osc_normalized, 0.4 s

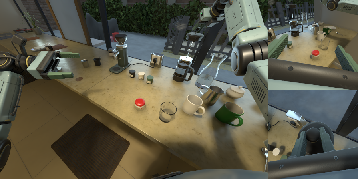R 679 -540 377, 72 -12 -68, -15 -99 2, 30. L 494 146 310, -6 -100 -7, -98 7 -19, 110. Camera 103 -18 488, 72 -16 -67, -21 -98 0

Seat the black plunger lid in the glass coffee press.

[-0.004, 0.000, -0.115, 0.000, 0.000, 0.000, 0.99, 0.000, 0.000, 0.000, 0.000, 0.000, 0.000, -1.00]
